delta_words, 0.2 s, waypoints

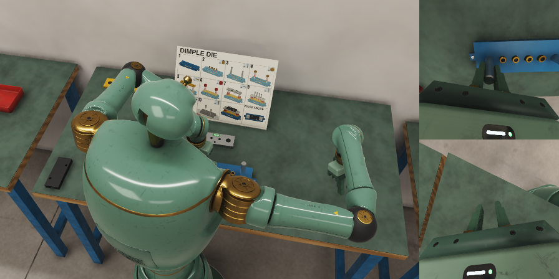R 453 1158 685, 16 94 -31, -89 0 -46, 27. L -43 1265 871, 0 100 1, 90 0 -43, 19. Base. Camera 1352, 0 79 61, 100 0 0

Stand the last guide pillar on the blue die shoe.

R near 1 L down 2 tipaway 0 close 19 B500500500
